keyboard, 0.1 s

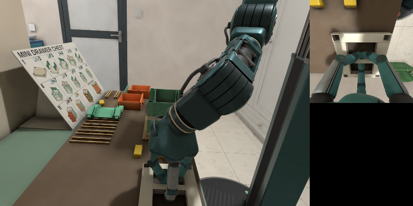R 44 308 297, 0 100 0, 86 0 -52, 6, tips 0 -6 152, 6 3 151, -19 11 151. Base. Camera 345, 2 38 93, 100 -5 0

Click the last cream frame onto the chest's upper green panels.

> r2 x1
